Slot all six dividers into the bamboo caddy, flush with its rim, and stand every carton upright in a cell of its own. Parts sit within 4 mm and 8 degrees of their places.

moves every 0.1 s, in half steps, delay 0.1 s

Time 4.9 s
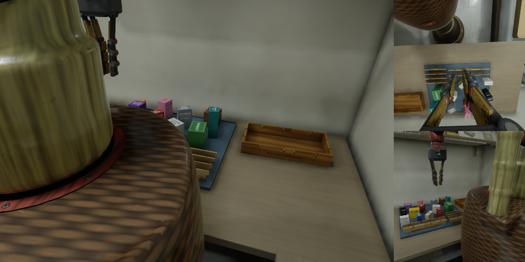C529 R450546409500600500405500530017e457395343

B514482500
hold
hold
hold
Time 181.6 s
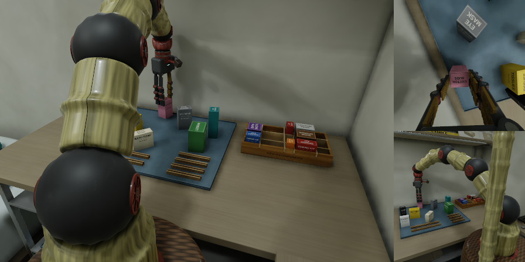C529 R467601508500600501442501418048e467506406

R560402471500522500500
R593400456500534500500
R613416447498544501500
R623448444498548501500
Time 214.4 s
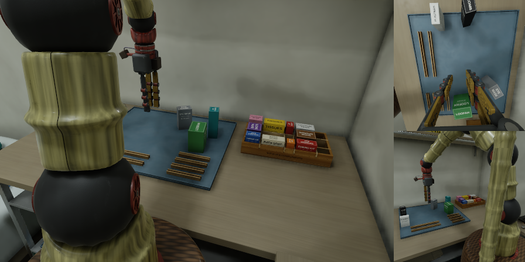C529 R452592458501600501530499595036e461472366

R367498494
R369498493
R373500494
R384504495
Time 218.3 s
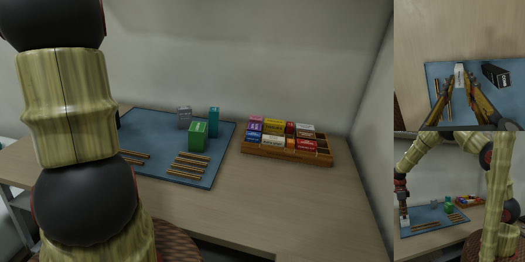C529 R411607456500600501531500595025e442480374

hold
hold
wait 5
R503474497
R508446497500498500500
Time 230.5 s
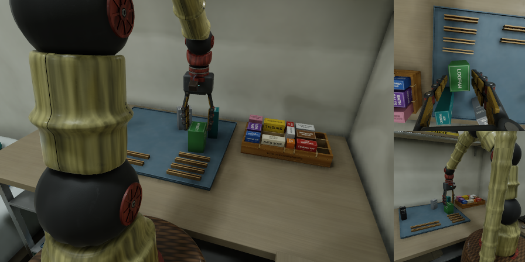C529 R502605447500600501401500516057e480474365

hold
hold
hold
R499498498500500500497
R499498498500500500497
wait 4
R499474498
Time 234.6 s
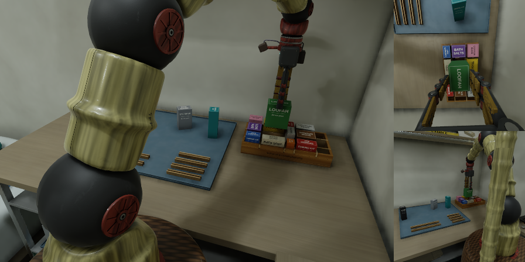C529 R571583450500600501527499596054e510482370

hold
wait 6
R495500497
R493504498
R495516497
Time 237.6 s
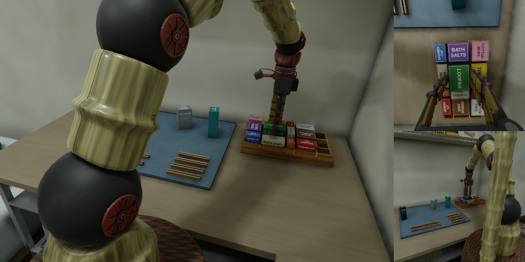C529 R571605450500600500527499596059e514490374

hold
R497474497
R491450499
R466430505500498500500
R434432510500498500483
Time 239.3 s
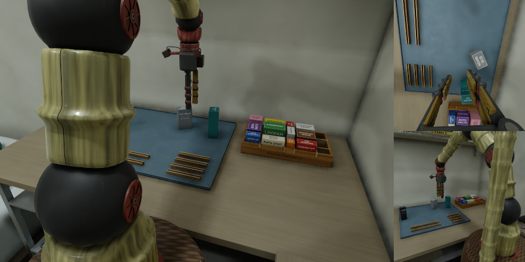C529 R484591467501600501516499599042e474475372

R367498524499494503500
R367498524499496503500
R367498526501496502500
R369496525503494501500
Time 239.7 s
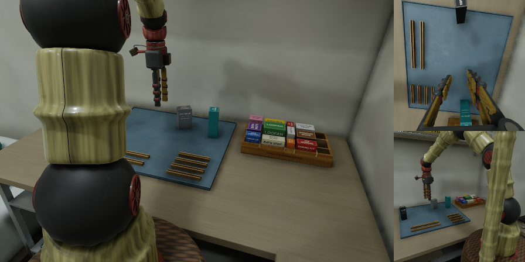C529 R459592472501600500514500599042e463478376

R369496525501494502500
R369496525501496502500
R375498523501496502500
R384496520501496502500
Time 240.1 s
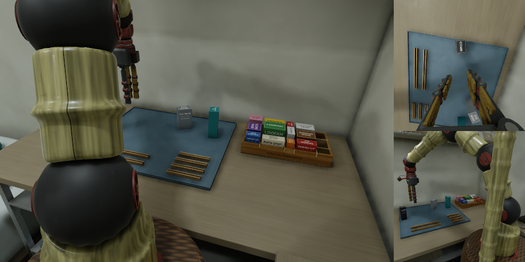C529 R428592478501600500509500600042e451482382

R412496515501496504500
R442498509
R474500505
R494502502
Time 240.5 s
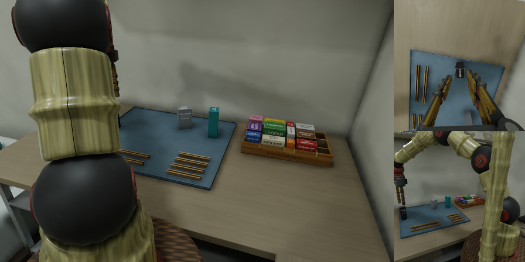C529 R417592480500600500508500600042e445486384

hold
hold
hold
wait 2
R505496496
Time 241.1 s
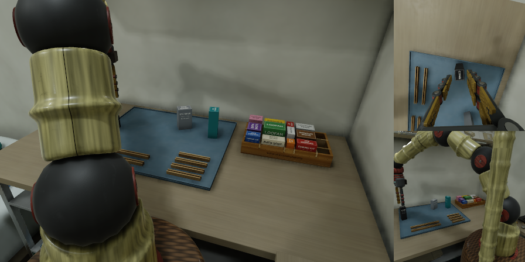C529 R417592480500600501508499600042e445486385

hold
R505496496
hold
hold
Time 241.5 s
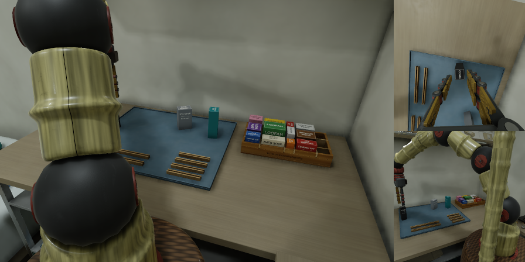C529 R418592480500600501508499600042e445486384

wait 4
R502508499
R500522500
R499540498
R501546497
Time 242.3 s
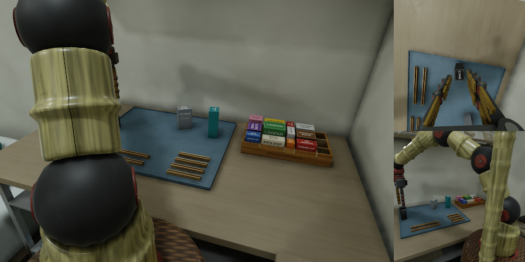C529 R418596480500600500508500600042e445488386

R503540497
R503526497
R501512497
R501504497
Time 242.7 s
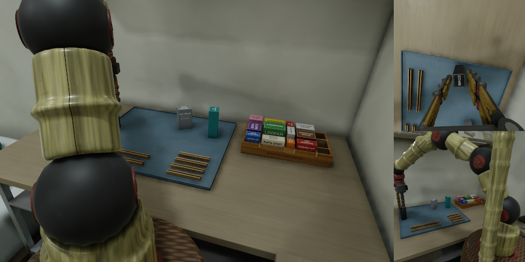C529 R418604480500600500508500600042e444490388

hold
R501496497500500500484
hold
hold
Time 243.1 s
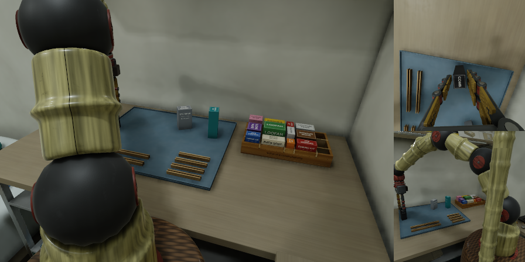C529 R418605480500600500508500600040e444490388

hold
hold
hold
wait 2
R502472499
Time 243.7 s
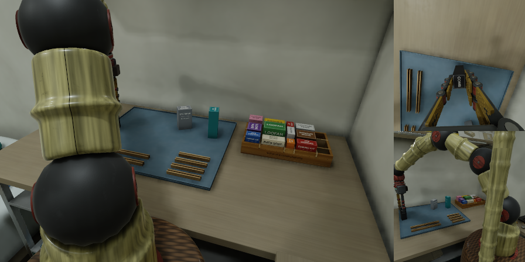C529 R418605480500600500508500600029e444490388

R508446497
R530416490
R563406479500502500500
R596404472
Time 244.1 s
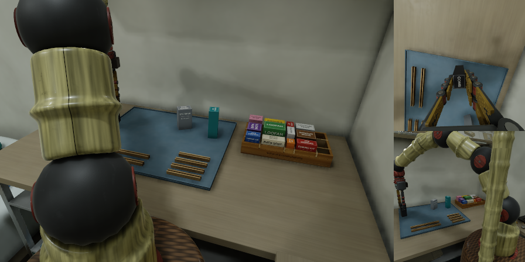C529 R421593479500600501508499600029e448483382

R621420465500504500500
R631452462
R633480462497504499500
R633498462497504499500
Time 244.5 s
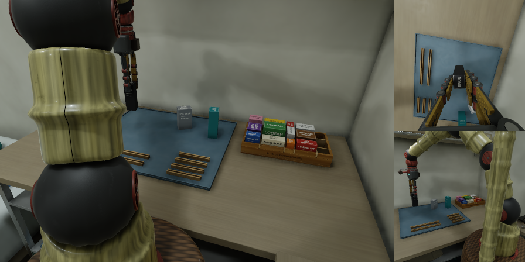C529 R446579472499600502511498599029e460474372

R633500462499504498500
R632498460499504498500
R634496459499504498500
R635498461499504498500
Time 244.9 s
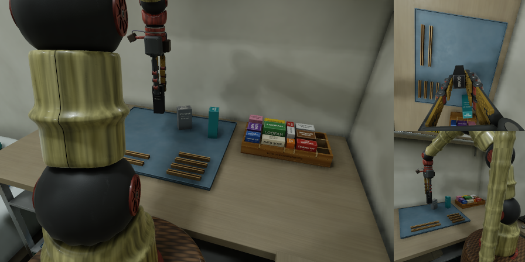C529 R473579465499600501514499599029e470470366

R635500461499504498500
R633500462499504498500
R633498462499504498500
R633498462499504498500
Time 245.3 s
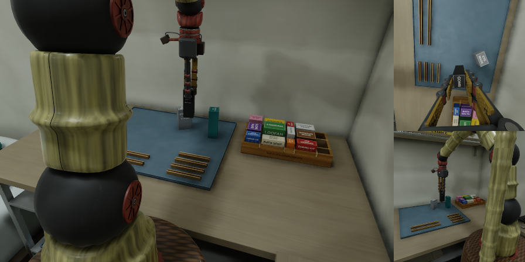C529 R501580457499600501516499599029e480469362

R633498462499504498500
R633498462499504498500
R633498462
R633498462499504498500
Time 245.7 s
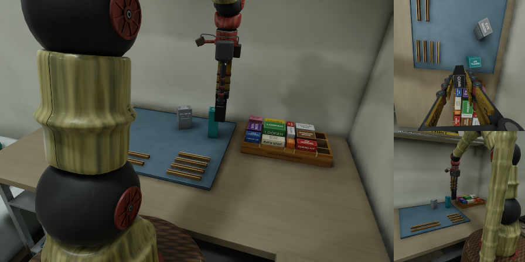C529 R529579449499600501519499598029e490470360

R631498462
R631500462499504498500
R630498460499504496500
R630498460499504496500
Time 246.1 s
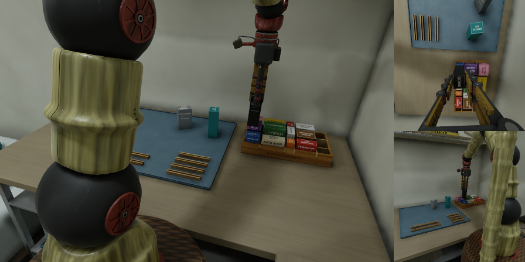C529 R560580440499600501522499597029e502474360

R629498463499504498500
R629498463499504498500
R629498463501504497500
R621498464501504497500
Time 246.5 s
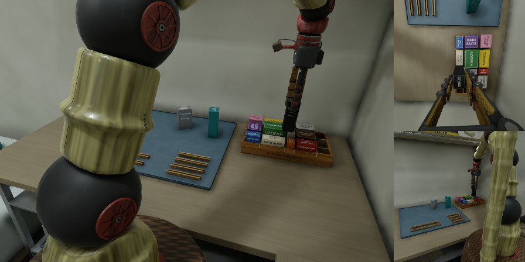C529 R588580433499600501525500597029e517481361

R611496467
R585496476499502498500
R554500484
R523512492
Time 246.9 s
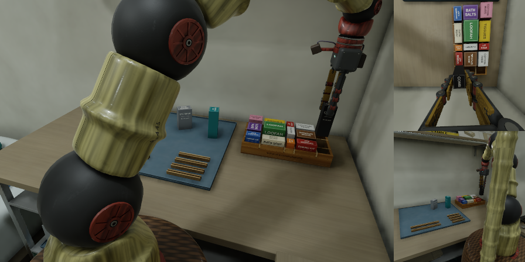C529 R607580428499600501527500596029e528488362

R503520497
R497524497
R497518499
R497510499
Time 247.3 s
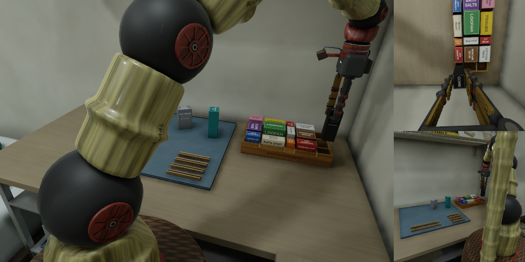C529 R608584427500600501527499596029e529489362

hold
hold
R497494497
hold
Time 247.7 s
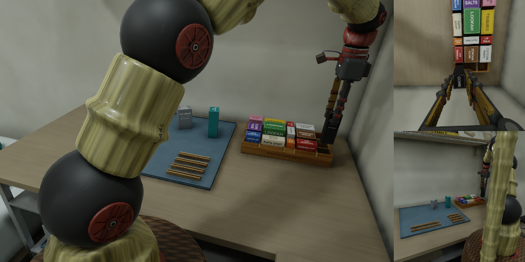C529 R608586427500600501527499596029e529489362

hold
hold
R495496497
R493496498
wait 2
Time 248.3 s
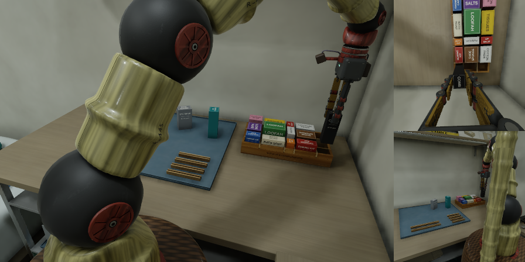C529 R607586427500600501527499596029e528489362

hold
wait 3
R499500496
R499506496
R499520496
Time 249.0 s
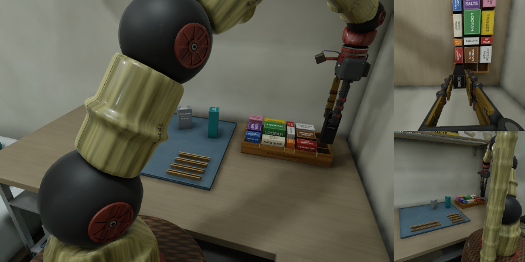C529 R607586427500600501527499596029e529489362

R499532496
R497542497
R497544499
R497546499
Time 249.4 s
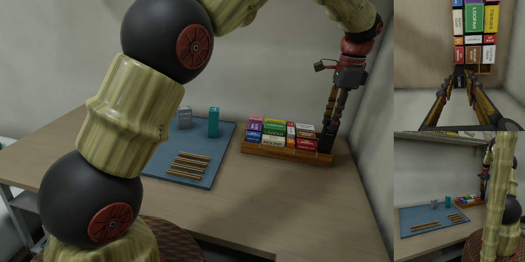C529 R607594427500600501527500596029e530492364

R497546499
R497538497
R497526497
R497512497
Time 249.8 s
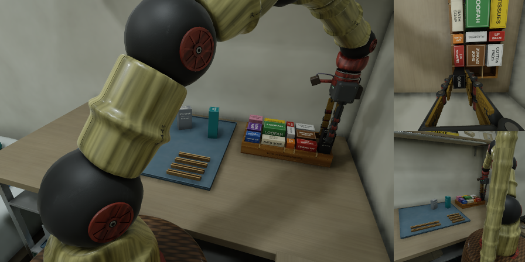C529 R607604427500600501527500596029e532495365

hold
hold
R499498498500500500510
R499498498500500500504
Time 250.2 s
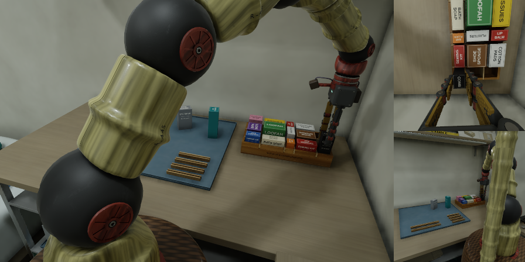C529 R607605427500600501527499596029e532495365

hold
hold
hold
hold
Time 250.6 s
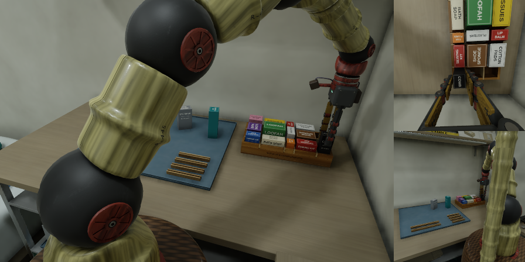C529 R607605427500600500527500596034e532496365

hold
hold
R497494499
hold
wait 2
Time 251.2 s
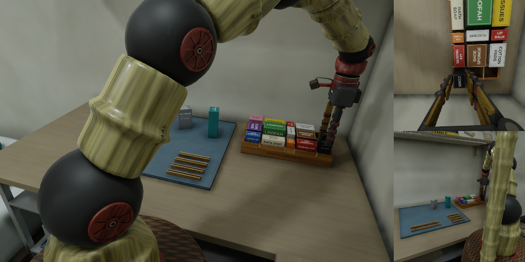C529 R607605427500600501527499596034e532496365

hold
R497474499
R497450499
R497432499
R489438499500500500514
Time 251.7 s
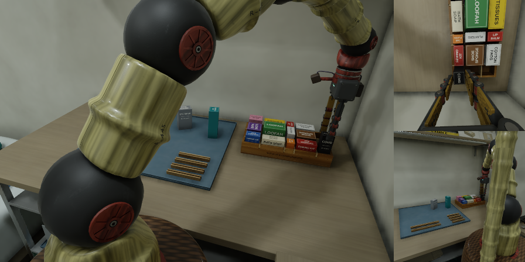C529 R607597427500600501527499596034e530492364

R467458513500496500500
R436482528500492500500
R403496543500488500500
R383494554500486500500
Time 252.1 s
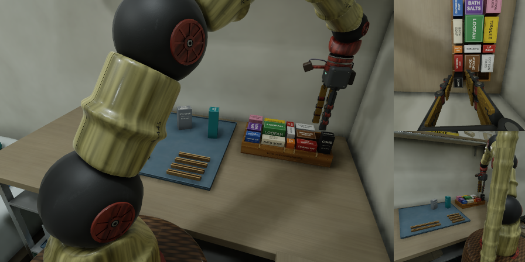C529 R592592434500600501520499598044e523487364

R372494558500484500500
R372496558500484500500
R372496558501484502500
R372498558501484502500
